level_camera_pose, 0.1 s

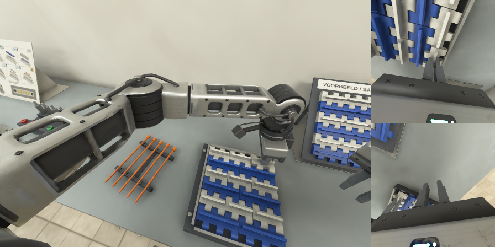R 378 328 117, 0 100 0, 47 0 -88, 21. L 241 383 228, 19 98 -6, 28 1 96, 5. Base. Head 10 45. Camera 450, 0 71 71, 100 0 0
R595582279500600500547500412021 L560596307519598494528501596005 B500500500 E500500

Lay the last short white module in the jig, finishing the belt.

L560597307519598494528501596000
